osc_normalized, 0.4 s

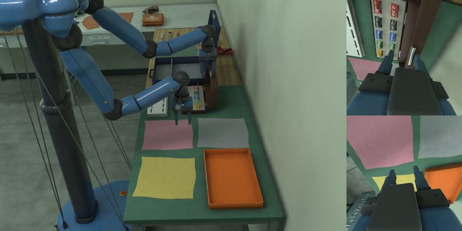R 489 -79 142, 0 0 -100, 100 1 0, 50. L 630 331 195, -1 0 -100, 100 0 -1, 56. Base. Camera 505 -1400 1070, -4 83 -56, 100 1 -5

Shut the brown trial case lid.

[0.000, 0.000, 0.000, 0.000, 0.000, 0.000, -0.06, 0.178, 0.003, -0.163, 0.000, 0.000, 0.000, -0.19, 0.000, 0.000, 0.000]
